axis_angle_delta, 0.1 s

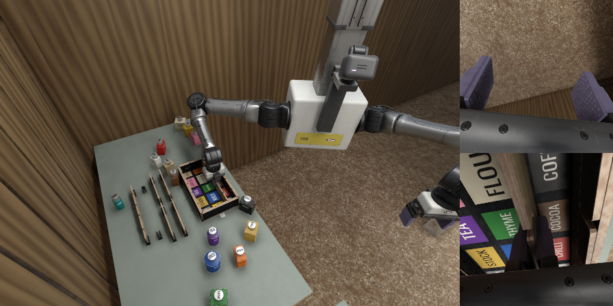R 220 -480 38, 0 0 -100, -53 85 0, 6. L 552 191 334, 0 0 -100, 0 -100 0, 94. Camera 959 -348 961, -71 -5 -70, -8 100 0

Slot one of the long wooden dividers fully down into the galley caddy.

right position: -0.1 0.0 -0.3; rotation: 0.89 -0.20 -0.41 0.1; gripper: 2.0
left position: 0.0 0.1 0.0
